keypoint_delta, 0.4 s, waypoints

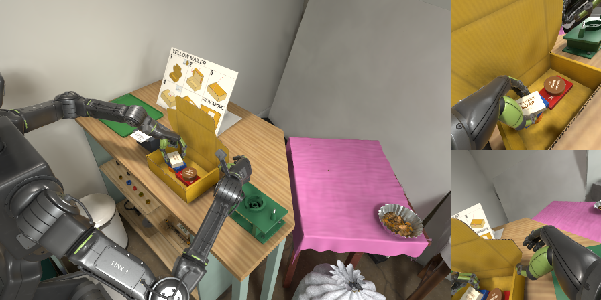R 12 723 744, -42 51 75, 87 0 49, 42, tips 15 18 124, 21 75 125, 4 75 125, -12 76 122, -28 78 109. L -199 820 877, 13 95 -29, -91 1 -41, 40, tips 16 -18 124, 24 -73 125, 7 -73 126, -10 -43 56, -22 -42 51. Base. Camera 883, 0 67 75, 100 0 0

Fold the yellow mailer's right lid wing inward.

R456500497500501504510501504t500500500i500500500m500500500r500500500l500500500 L500508500511500506485501495t501471492i499515497m499514496r500500500l500500500 B500500500
